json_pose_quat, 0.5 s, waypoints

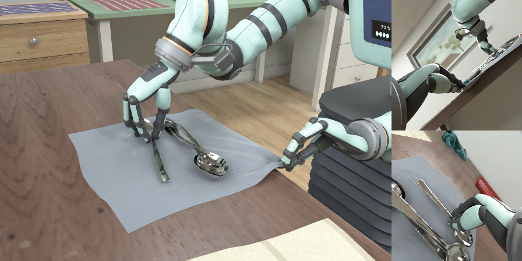R 632 -55 18, 0 0 -100, 100 -1 0, 2, tips 12 29 105, 18 44 106, 3 44 106. L 481 102 8, 85 -5 -52, -53 0 -85, 0, tips 7 -42 103, 20 -41 105, 3 -54 104. Base. Camera 820 452 290, -42 -79 -44, -88 47 1
{"right": {"position": [0.632, -0.055, 0.018], "rotation": [0.002, -0.712, -0.702, 0.001], "gripper": 0.002, "thumb": [0.012, 0.029, 0.105], "index": [0.018, 0.044, 0.106], "middle": [0.003, 0.044, 0.106]}, "left": {"position": [0.481, 0.102, 0.008], "rotation": [0.329, -0.610, 0.625, -0.360], "gripper": 0.000, "thumb": [0.007, -0.042, 0.103], "index": [0.020, -0.041, 0.105], "middle": [0.003, -0.054, 0.104]}, "base": [0.000, 0.000, 0.000]}

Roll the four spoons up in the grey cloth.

{"right": {"gripper": 0.000, "thumb": [0.014, 0.037, 0.102], "index": [0.017, 0.039, 0.103], "middle": [0.004, 0.041, 0.104]}, "left": {"thumb": [0.015, -0.055, 0.099], "index": [0.016, -0.029, 0.100], "middle": [0.004, -0.052, 0.104]}}
